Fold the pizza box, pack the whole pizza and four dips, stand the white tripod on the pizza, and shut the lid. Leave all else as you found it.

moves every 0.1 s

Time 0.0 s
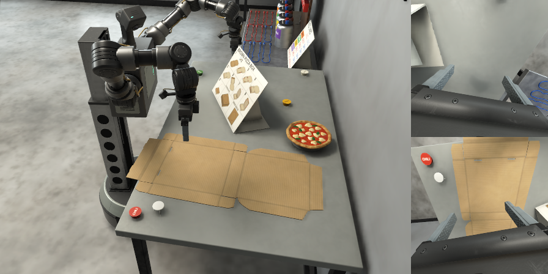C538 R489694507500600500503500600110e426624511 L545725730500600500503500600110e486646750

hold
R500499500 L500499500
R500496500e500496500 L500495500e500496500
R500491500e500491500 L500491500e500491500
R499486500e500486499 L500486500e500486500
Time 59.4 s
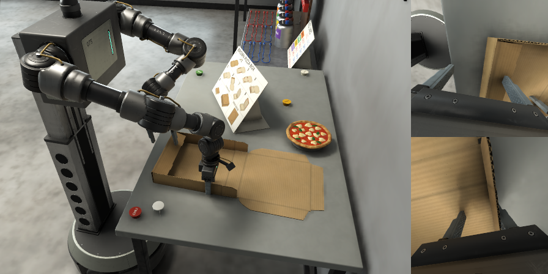C538 R511756492500600495478495403065e470651471 L459746551518598493593481468110e494652584

L503502494502489504500e499489489
L507502496502496506461
L510501498502500507500
L508501499502501507463
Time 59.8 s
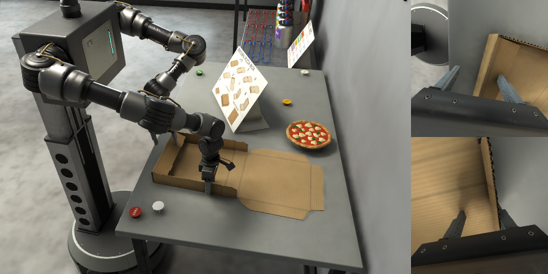C538 R511756492499600495478495403065e470651470 L462745549515599497596485478078e495648582

L506501499502500507500
L504502499502500507476
L506502499501500507500
L505502499501501508490
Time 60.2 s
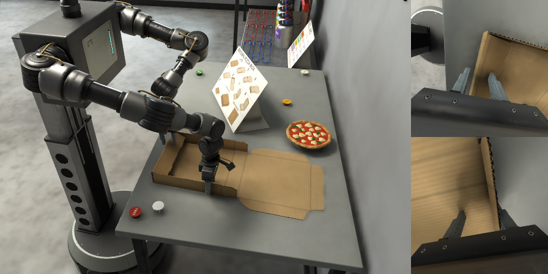C538 R511756492499600495478495403065e470651470 L465745548508600498597492477041e497646587

L507501499501500507500
L507503499502500506500
L507511499
L506519499
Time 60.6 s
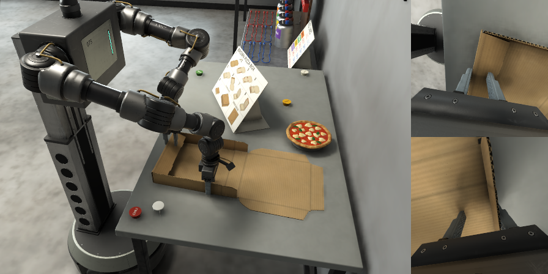C538 R511756492500600495478495403065e470651471 L467745547502600500597498477034e498645590

L504523500500500502500
L503523501
L503524502
L503522501501500501496
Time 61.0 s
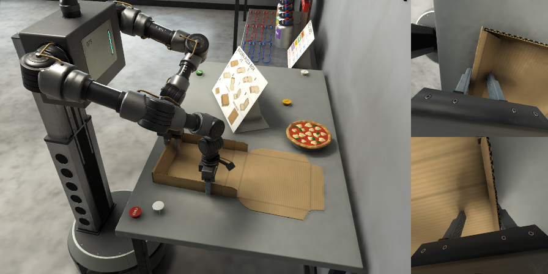C538 R511756492500600494478495403065e470651471 L468752547501600500597499477035e497651591

L502515501
L501509501500500500500
L501505501500500500490
L499503501500500500490e500499498
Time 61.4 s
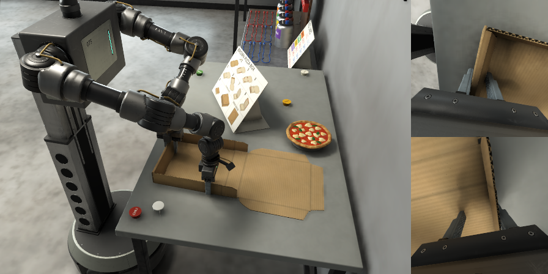C538 R511756492500600494478495403065e470651471 L467755547500600500597500477028e496653590

L498502502500500500490
L495501502500500501490
L494500502501500502490
L493500503501500503490
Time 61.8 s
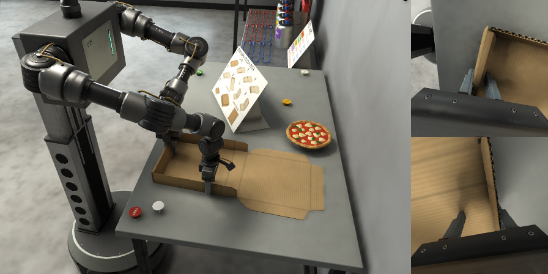C538 R511756492499600495478495403065e470650470 L466755547503600500597497477024e496653589

L494500503501500503490
L495500502501500503490
L496501502501500503490
L497501502500500503490
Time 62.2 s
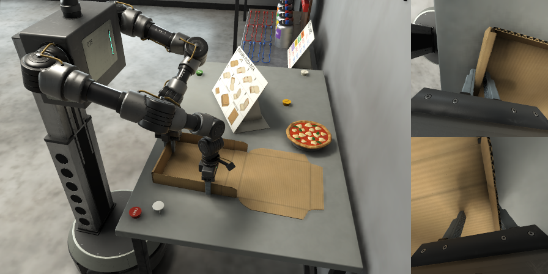C538 R511756493499600495479495402065e470651470 L465755548503600500597497477019e496653589

L497501502500500503491
L498501502501500503491
L498501502501501503492
L498501502501501502492
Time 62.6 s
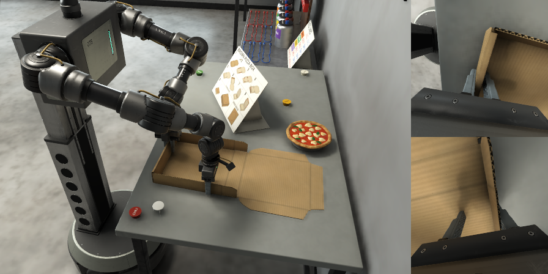C538 R511756493499600495479495402065e470651470 L465755548502600499597498477017e496653589

L498501502501500502500
hold
hold
hold
